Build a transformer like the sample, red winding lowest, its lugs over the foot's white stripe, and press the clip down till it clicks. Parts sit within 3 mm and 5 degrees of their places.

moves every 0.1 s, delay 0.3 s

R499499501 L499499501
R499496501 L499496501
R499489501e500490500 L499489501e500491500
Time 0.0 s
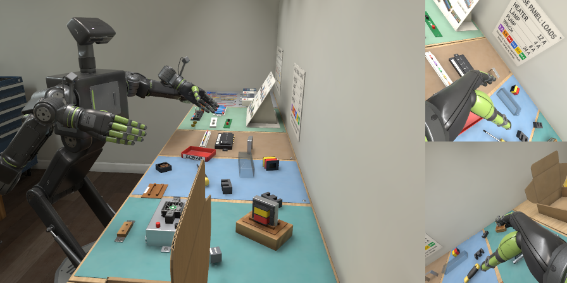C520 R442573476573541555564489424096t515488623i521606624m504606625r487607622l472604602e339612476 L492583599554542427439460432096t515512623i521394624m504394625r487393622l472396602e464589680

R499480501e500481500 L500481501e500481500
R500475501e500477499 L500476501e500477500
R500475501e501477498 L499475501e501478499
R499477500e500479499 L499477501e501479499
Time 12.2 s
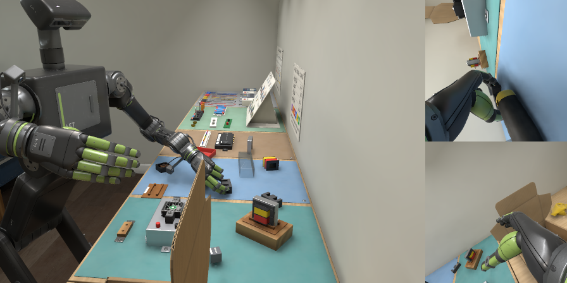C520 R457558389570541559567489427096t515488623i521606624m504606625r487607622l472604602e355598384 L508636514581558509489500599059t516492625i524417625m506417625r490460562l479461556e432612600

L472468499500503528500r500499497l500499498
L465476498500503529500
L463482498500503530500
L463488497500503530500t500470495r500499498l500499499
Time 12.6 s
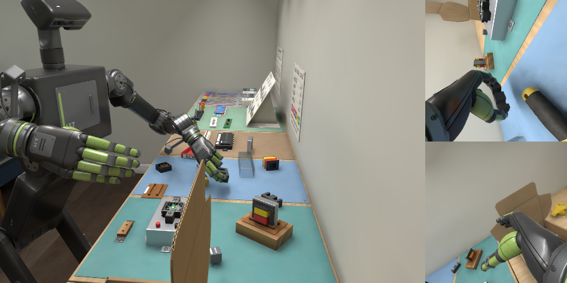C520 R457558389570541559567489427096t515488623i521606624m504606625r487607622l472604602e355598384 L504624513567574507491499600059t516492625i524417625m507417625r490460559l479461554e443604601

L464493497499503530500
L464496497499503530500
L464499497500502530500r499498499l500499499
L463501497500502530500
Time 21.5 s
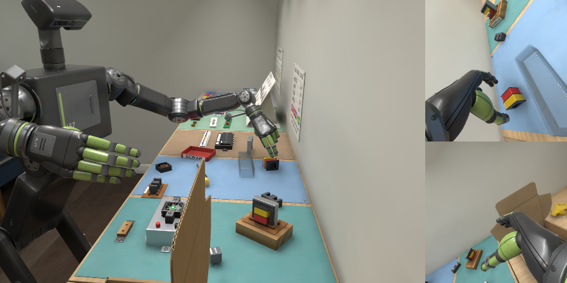C520 R457558389570541559567489427096t515488623i521606624m504606625r487607622l472604602e354598384 L555620560542591509480500598079t515500624i524406625m507406625r490460566l478461560e461590595

L499498501
L499500501t500495500i500505500m500505500
L500506501
L501514501t500495500i500505500m500505500
L503520501499499500500t500499500i500501500m500501500
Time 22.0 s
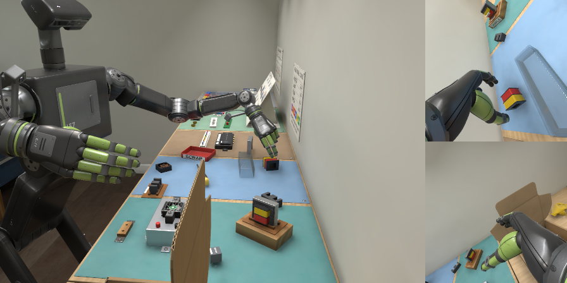C520 R457558389570541559567489427096t515488623i521606624m504606625r487607622l472604602e354598384 L554621560542591509480500598077t515499624i524408625m507407625r490460566l478461560e461590595

L503522501t500492500i500504500m500504499r500500499l501500499
L502516501t499497500i500502500m500502500r500500501l501500500
L501509500t500489500i500506500m500505500r500500499l500500499
L500503500t500501500i500501500m500500501r500500501l500500501
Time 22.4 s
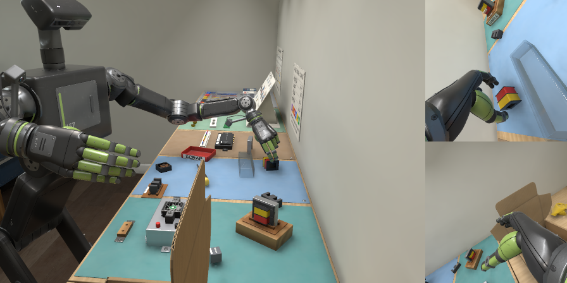C520 R457558389570541559567489427096t515488623i521606624m504606625r487607622l472604602e354598384 L556628560541591508479501598068t516495624i524412625m507412625r490460566l478461560e461592594

Li500499500m500499500
hold
hold
L499499500t500495500i500505500m500505500
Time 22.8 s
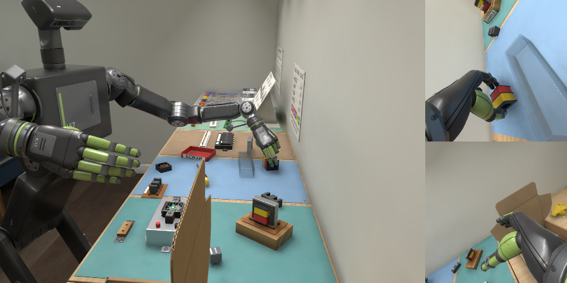C520 R457558389570541559567489427096t515488623i521606624m504606625r487607622l472604602e354598384 L556632560541591508479501598060t515490624i524415625m507414626r490460566l479461560e461594592

Lt500495500
Lt500495500i500505500m500505500
Lt500496500i500505500m500505500
Lt500496500i500505500m500505500
Lt500496500i500505500m500505500
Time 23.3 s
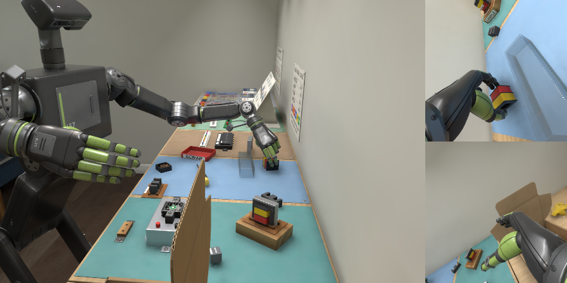C520 R457558389570541559567489427096t515488623i521606624m504606625r487607622l472604602e354598384 L556632560541591508479501598055t515488624i524418625m507418625r490460567l479461560e461594592

Lt500496500i500505500m500505500
Lt500501500i500505500m500505500
Li500505500m500505500
Lt500496500i500501500m500502500r500500499l500500499
